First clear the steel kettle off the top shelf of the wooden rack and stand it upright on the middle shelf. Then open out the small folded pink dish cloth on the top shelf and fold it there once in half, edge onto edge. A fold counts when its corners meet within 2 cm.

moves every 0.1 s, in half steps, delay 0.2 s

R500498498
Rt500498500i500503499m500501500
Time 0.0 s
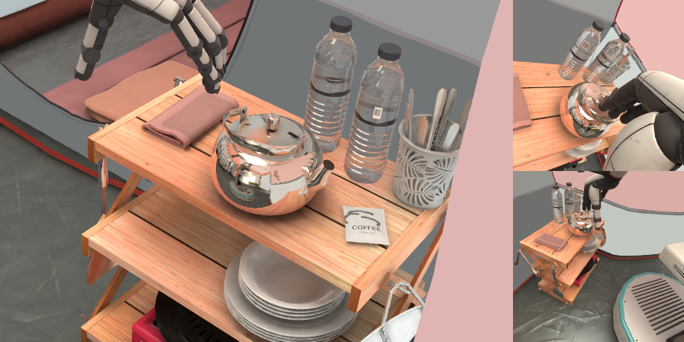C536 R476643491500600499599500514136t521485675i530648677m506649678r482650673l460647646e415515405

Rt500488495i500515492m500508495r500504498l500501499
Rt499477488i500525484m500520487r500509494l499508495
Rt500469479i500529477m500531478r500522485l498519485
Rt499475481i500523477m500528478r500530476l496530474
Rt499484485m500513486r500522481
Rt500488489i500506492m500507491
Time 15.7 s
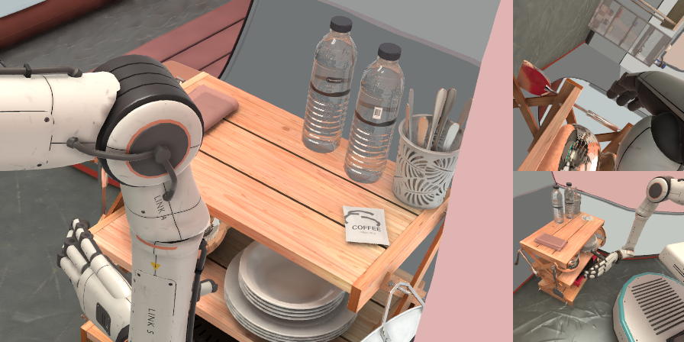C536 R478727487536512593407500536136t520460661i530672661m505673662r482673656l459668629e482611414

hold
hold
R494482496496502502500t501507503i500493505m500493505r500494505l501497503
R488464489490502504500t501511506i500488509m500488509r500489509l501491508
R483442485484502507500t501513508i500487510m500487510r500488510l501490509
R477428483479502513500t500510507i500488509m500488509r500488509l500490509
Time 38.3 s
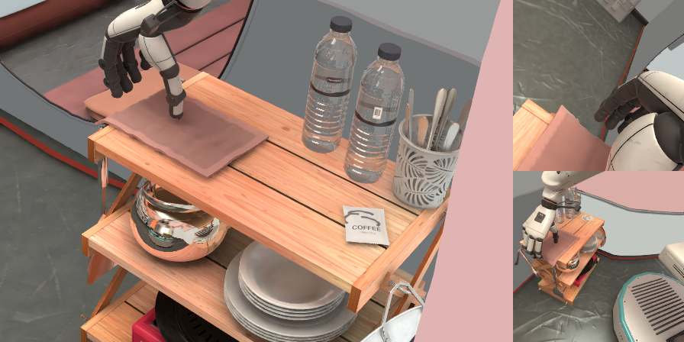C536 R471686543512599499420510559093t521506677i530622678m506620678r482620673l462617656e446572449

R490498506498500496500t500511500i500488500m500489500r500489500l500495500
R490498506t500511500i500495500m500495500r500495500l500496500
R488498505498500496500t500511500i500495500m500497500r500497500l500498500
R490500506498500496500t500502500i500497500m500498500
R490500508496502496500t501513498i500489498m500494499
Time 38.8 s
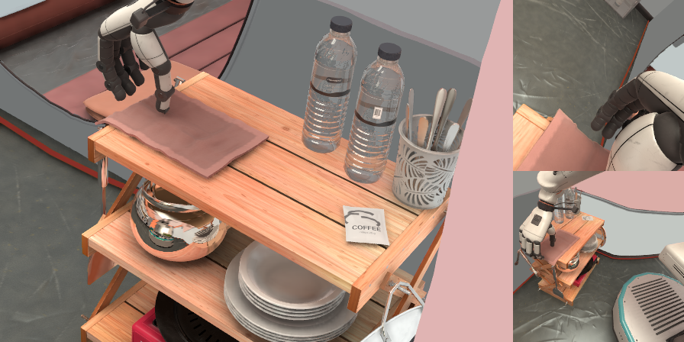C536 R468687545515599497421514559060t521523677i530606678m506605678r482605673l461609655e444572450

R490500506496502494500t500503500i500499500m500499500r500499500
R488500505496500494500t500512498i500496499m500498499
R488498505496500494500t499497501i500505501m500503501
R490500506496500494500
R490500506496500492500
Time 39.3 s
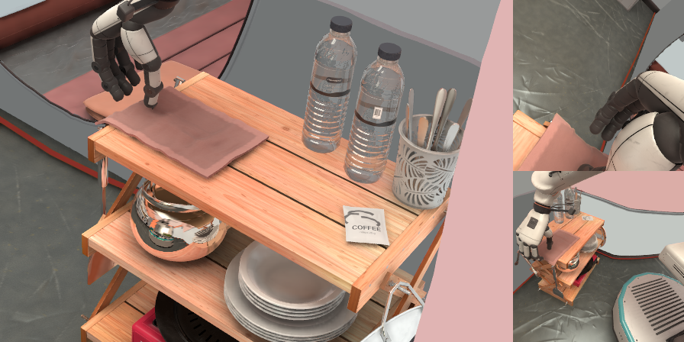C536 R466687547520598494422520559044t522535676i530599677m506601677r482604673l461607655e441573452

R492500504
hold
R500498498500500500500
hold
hold
R498504500498500498500
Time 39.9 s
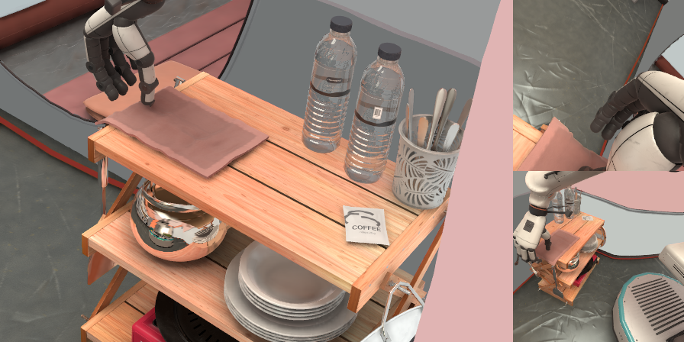C536 R465687548524597491423524559052t521530677i530603678m506603678r482604673l461607655e439573453

R498512500496500496500
R498514500496500496500
R498510500498500496500
R498506498
R498502498500500498500
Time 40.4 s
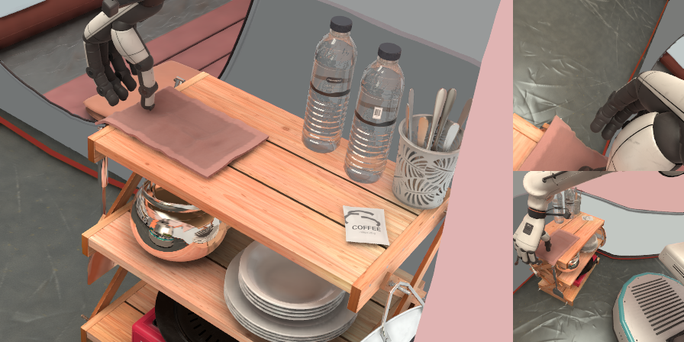C536 R465690548527596489424528558052t521530677i530603678m506603678r482604673l461607655e438576454

hold
hold
R502496496498500498500t500503500i500498500m500497500r500498500l500499500
R506496494496502494500t500509500i500492500m500492500r500492500l500493500
R508498494494502492500t500513500i500488500m500487500r500488500l500489500
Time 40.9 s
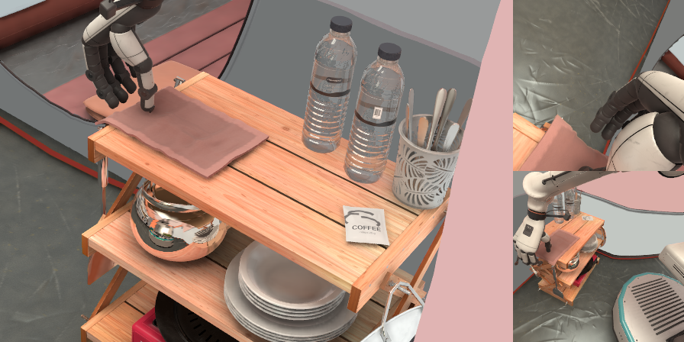C536 R465691548528595488424530558051t521530677i530603678m506603678r482604673l461607655e438576454

R506496494492500490500t500512500i500488500m500487500r500488500l500489500
R506498492491500488500t500511500i500488500m500488500r500488500l500488500
R504498494491502486500t501502499i500498499m500499499r500493500
R502498496494500490500t501507498i500495499m500498499r500493500l500492500
R500496498498500496500t501513496i500493498m500496498r500494500l500494500
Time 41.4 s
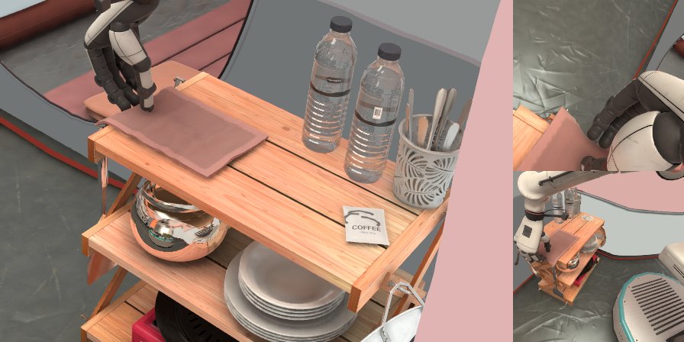C536 R467691546537591480429541556019t521546677i530586678m506586678r482587673l461590655e435577455

R500496498t501515496i500491498
hold
hold
R500498498502498502500m500499500l500499500
R500496498504498506500
